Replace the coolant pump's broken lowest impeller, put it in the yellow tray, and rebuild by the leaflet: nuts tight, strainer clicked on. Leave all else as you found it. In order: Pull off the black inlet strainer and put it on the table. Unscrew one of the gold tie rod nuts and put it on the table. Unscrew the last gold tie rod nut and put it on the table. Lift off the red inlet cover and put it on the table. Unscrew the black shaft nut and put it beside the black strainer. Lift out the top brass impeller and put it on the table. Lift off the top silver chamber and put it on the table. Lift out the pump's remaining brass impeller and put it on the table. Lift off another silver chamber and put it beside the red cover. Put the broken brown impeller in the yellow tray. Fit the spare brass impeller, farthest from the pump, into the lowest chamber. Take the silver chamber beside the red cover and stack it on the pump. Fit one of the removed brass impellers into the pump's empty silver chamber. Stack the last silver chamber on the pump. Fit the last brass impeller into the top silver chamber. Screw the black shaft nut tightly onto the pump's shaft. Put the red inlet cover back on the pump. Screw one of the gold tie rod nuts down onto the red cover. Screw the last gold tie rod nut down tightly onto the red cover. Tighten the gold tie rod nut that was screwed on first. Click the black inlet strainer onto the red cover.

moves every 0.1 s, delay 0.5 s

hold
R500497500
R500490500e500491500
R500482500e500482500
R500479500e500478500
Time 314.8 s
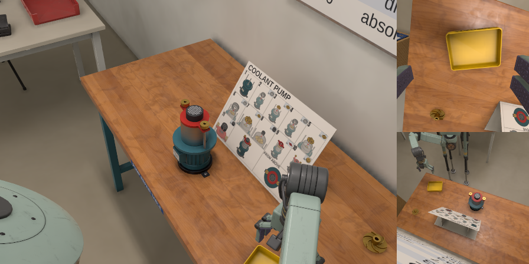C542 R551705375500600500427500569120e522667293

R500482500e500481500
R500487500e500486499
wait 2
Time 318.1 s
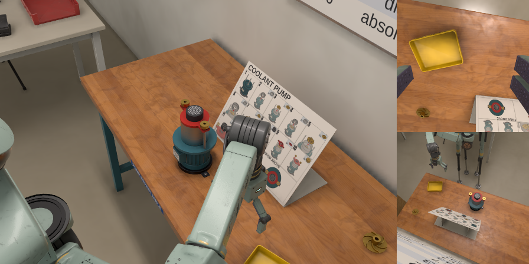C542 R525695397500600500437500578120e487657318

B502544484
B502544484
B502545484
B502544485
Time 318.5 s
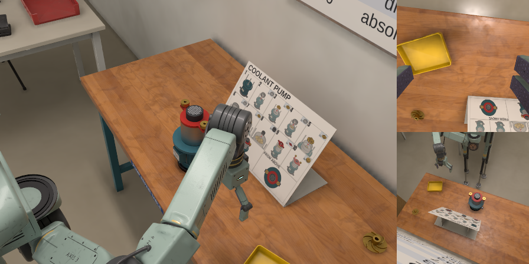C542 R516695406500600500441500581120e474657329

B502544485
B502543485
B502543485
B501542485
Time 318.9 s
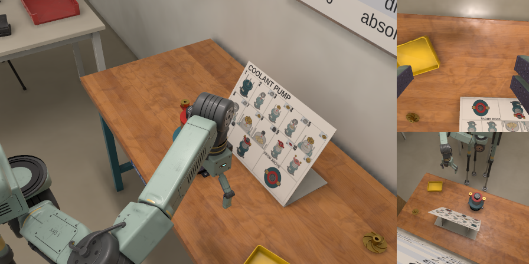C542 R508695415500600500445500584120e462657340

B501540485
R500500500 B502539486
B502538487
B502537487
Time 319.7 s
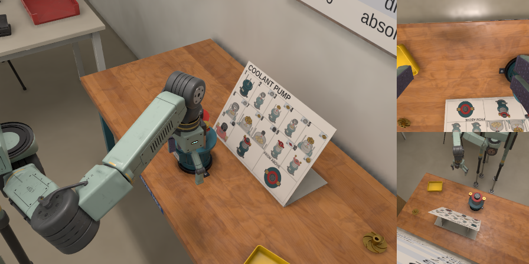C542 R493695434500600500453500588120e441657363

B501528490
B501525491
B501523492
B501521493
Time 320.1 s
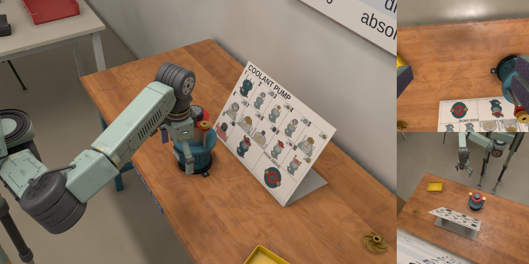C542 R488695442500600500456500590120e432657374

B501519493
B501517494
B500514495
B500511496
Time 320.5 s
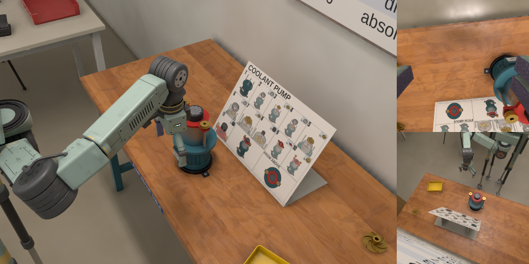C542 R484695448500600500459500591120e426657382

B500509497
B501506498
B500503499
hold
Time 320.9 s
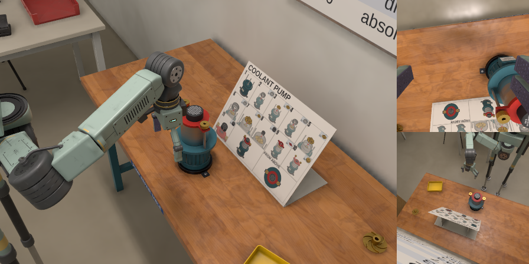C542 R481695453500600500461500592120e422657388

hold
hold
hold
R504496512500510500460
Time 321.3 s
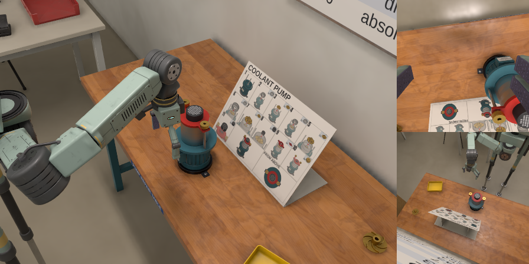C542 R480695455500600500462500592120e420657391

R508491525500521500460
R512489538500531500460e525490526
R514489544500537500460e528489532
R516489547500539500463e529490536
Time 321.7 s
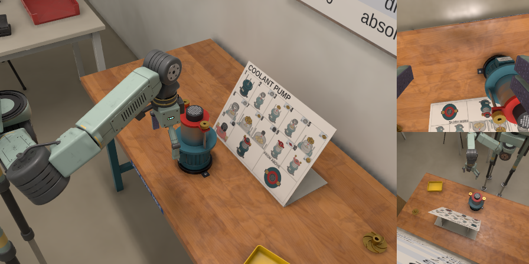C542 R480695454500600500462500592120e420657391

R516489548500540500500e529494538
R515492548500540500500e528499539
R515494547500540499500e524498539
R514497543500536499500e522502536
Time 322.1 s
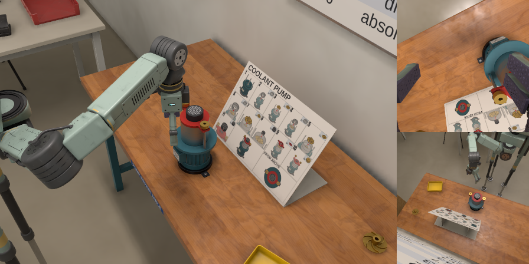C542 R484691467500600500497500600103e426653398

R512498537500531499500e517502532
R509500527501523499500
R506500516501515499500
R503499508500508499500
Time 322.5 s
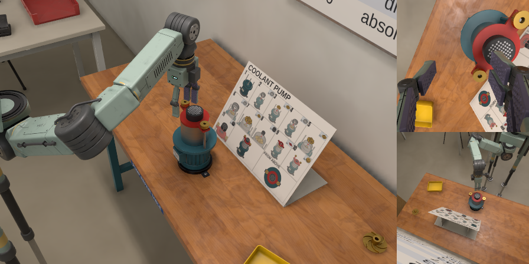C542 R491687488499600500556501583070e439650416

hold
hold
hold
hold
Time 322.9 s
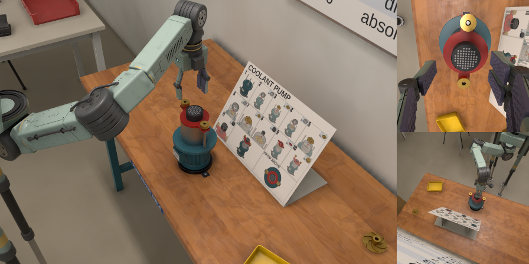C542 R495686503500600500585500553070e447650430

R502510496501499500496
R503520492
R504525491500499501500
R504526493
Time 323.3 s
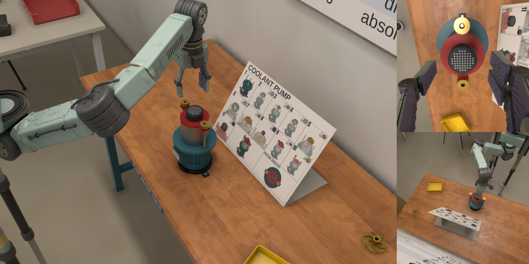C542 R496686504500600500587500549070e447649432

R503525496500499500500
R501524498
R500520499
R500514499
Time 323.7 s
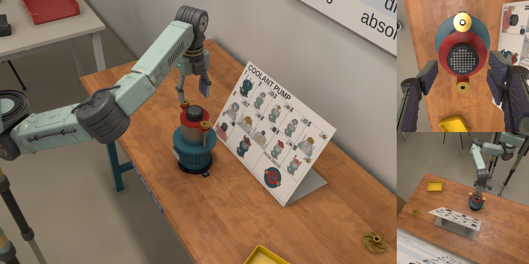C542 R497692502500600500587500550066e447651430

R500507500
hold
hold
R500499500500500500478
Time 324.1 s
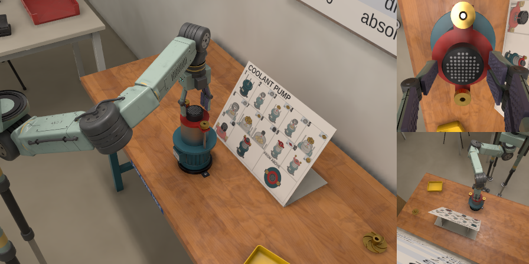C542 R498703500500600500586500551066e449657426

hold
hold
hold
hold
hold
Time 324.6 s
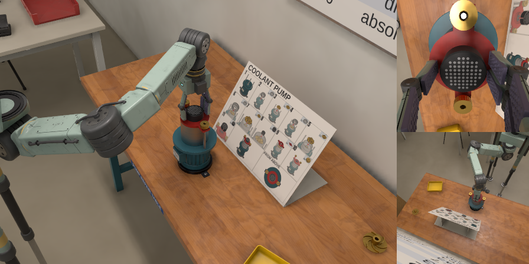C542 R498706500500600500586500551066e449658425

hold
hold
hold
hold
